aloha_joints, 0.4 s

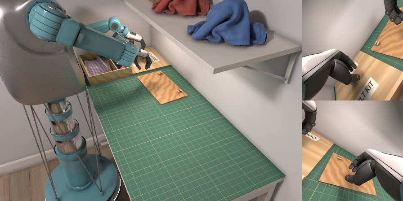R joints 58 3 -91 79 13 -86 107, 489 23 906, 12 6 -99, 93 -36 10, 20, tips 15 29 124, 21 64 125, 4 64 125. L joints 26 21 -23 87 23 -57 -1, 558 212 907, 13 6 -99, -93 35 -10, 20, tips 15 -29 125, 21 -64 126, 4 -64 125. Torso joints 421. Base. Camera -61 -1090 1587, 38 71 -59, 87 -50 -4
[0.452, 0.369, -0.405, 1.512, 0.395, -0.999, -0.014, 0.21, 0.015, -0.029, 0.125, 0.021, -0.064, 0.126, 0.004, -0.064, 0.125, 1.013, 0.050, -1.590, 1.380, 0.226, -1.503, 1.863, 0.21, 0.015, 0.029, 0.124, 0.021, 0.064, 0.125, 0.004, 0.064, 0.125, 0.421, 0.000, 0.000, 0.000]

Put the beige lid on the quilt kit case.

[0.465, 0.360, -0.404, 1.484, 0.390, -0.994, -0.010, 0.23, 0.015, -0.027, 0.125, 0.021, -0.067, 0.126, 0.004, -0.067, 0.125, 1.012, 0.057, -1.591, 1.386, 0.227, -1.494, 1.858, 0.22, 0.015, 0.029, 0.124, 0.021, 0.065, 0.125, 0.004, 0.064, 0.125, 0.421, 0.004, -0.002, -0.010]
